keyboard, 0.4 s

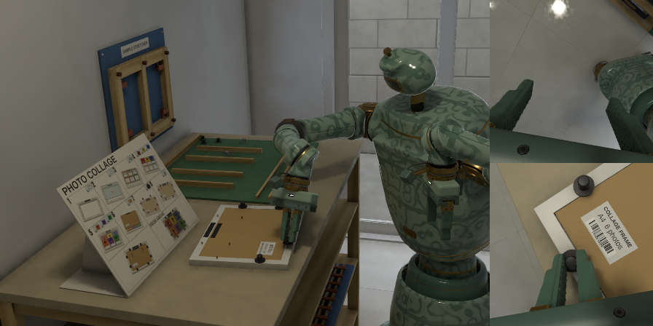R 68 743 1453, -21 91 -36, -86 0 52, 13. L 405 660 1310, -1 100 0, -4 0 100, 86. Base. Camera 791, -2 35 94, 100 6 0

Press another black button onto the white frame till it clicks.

R> f7 s1 x13
